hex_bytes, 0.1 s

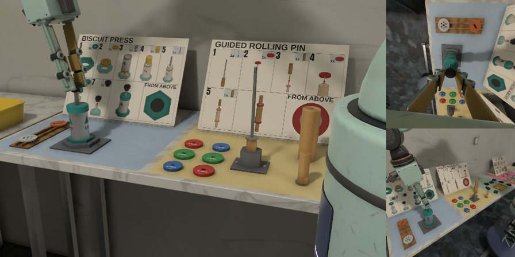R -321 233 1054, 23 97 -11, 42 0 91, 34. Base. Camera 419, 0 33 94, 100 0 0

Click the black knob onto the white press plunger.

800800800800800800DD0800800800
